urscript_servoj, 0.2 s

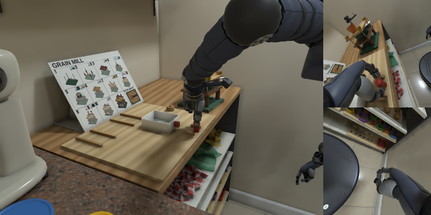R joints -24 12 -9 50 21 -10 -6, 96 -290 487, -37 0 -93, 93 0 -37, 0, tips 32 78 95, 29 110 121, 5 40 64, -10 37 59, -22 37 54. L joints 37 95 -70 122 99 -27 -36, 361 341 957, 0 0 -100, -64 77 0, 37, tips 15 -21 124, 23 -73 125, 7 -73 125, -10 -40 66, -22 -39 60. Torso joints 799. Camera -155 956 1308, 71 -61 -35, -65 -76 -1
servoj([-0.4135, 0.2175, -0.1606, 0.8647, 0.3732, -0.1744, -0.1037]) # right
rq_move(255) # right
set_thumb([0.032, 0.078, 0.095]) # right
set_index([0.029, 0.110, 0.121]) # right
set_middle([0.005, 0.040, 0.064]) # right
set_ring([-0.010, 0.037, 0.059]) # right
set_little([-0.022, 0.037, 0.054]) # right
servoj([0.6441, 1.6544, -1.2224, 2.1283, 1.7243, -0.4691, -0.6365]) # left
rq_move(156) # left
set_thumb([0.015, -0.021, 0.124]) # left
set_index([0.023, -0.073, 0.125]) # left
set_middle([0.007, -0.073, 0.125]) # left
set_ring([-0.010, -0.040, 0.066]) # left
set_little([-0.022, -0.039, 0.060]) # left
set_torso([0.799])

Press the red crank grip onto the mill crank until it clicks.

servoj([-0.4132, 0.2188, -0.1630, 0.8640, 0.3757, -0.1737, -0.1034]) # right
set_thumb([0.033, 0.078, 0.095]) # right
servoj([0.6259, 1.6316, -1.2375, 2.1082, 1.7028, -0.4427, -0.6389]) # left
set_middle([0.007, -0.072, 0.125]) # left
